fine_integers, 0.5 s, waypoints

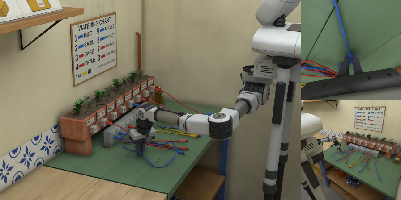R 702 233 25, 23 -17 -96, 57 82 0, 13. Base. Camera -127 1947 928, 39 -86 -33, -91 -41 1
70225,23328,2549,8609,27280,-1314,1261,0,0,0

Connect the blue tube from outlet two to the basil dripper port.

70093,24577,11052,7562,31312,239,0,15,-5,-1
